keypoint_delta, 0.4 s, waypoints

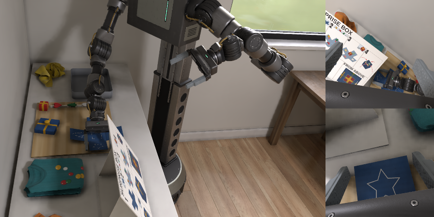R -158 1005 1109, 20 57 -80, -97 0 -24, 97. L 139 535 1025, -83 42 -36, -50 -31 81, 110. Base. Camera 1040, 8 56 82, 99 -14 0

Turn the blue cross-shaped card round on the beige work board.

R501500500482501496517501504 L501500500 B501500500
